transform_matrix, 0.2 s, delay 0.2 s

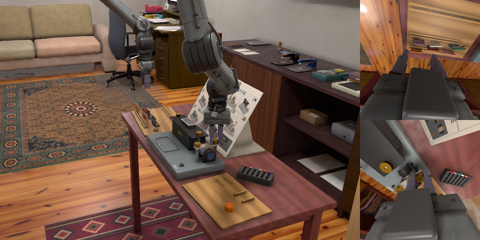R 252 -199 111, 0 0 -100, 83 -55 0, 20. L 267 398 171, 0 0 -100, -27 -96 0, 59. Base. Camera -540 -1175 718, 50 77 -39, 84 -54 1
right matrix: 0.550 0.835 0.002 0.252 0.835 -0.550 -0.005 -0.199 -0.002 0.004 -1.000 0.111; gripper: 0.020
left matrix: 0.962 -0.272 -0.002 0.267 -0.272 -0.962 -0.001 0.398 -0.002 0.001 -1.000 0.171; gripper: 0.059
base: 0.000 0.000 0.000

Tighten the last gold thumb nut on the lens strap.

right matrix: 0.994 0.109 0.010 0.252 0.109 -0.994 0.000 -0.199 0.010 0.001 -1.000 0.111; gripper: 0.000
